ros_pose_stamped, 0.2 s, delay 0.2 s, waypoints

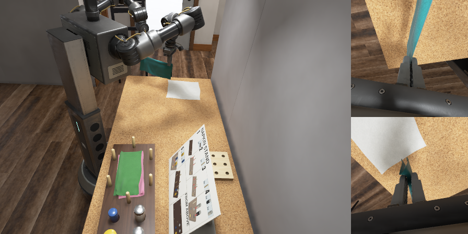R 486 -134 233, 0 0 -100, -93 -37 0, 9. L 411 54 235, 0 0 -100, -93 -37 0, 2. Base. Camera -526 -1080 934, 58 49 -65, 68 -73 6
right_pose: {position: {x: 0.4863, y: -0.1338, z: 0.2334}, orientation: {x: 0.828, y: -0.561, z: 0.000, w: 0.001}}
right_gripper: {position: 0.0094}
left_pose: {position: {x: 0.4110, y: 0.0544, z: 0.2347}, orientation: {x: 0.829, y: -0.559, z: 0.000, w: 0.002}}
left_gripper: {position: 0.0021}
base: {forward: 0.0000, left: 0.0000, turn_left: 0.000}

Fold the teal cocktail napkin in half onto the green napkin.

right_pose: {position: {x: 0.4865, y: -0.1340, z: 0.2334}, orientation: {x: 0.830, y: -0.557, z: 0.000, w: 0.001}}
right_gripper: {position: 0.0052}
left_pose: {position: {x: 0.4107, y: 0.0544, z: 0.2348}, orientation: {x: 0.831, y: -0.556, z: 0.002, w: 0.000}}
left_gripper: {position: 0.0000}
base: {forward: 0.0000, left: 0.0000, turn_left: -0.136}
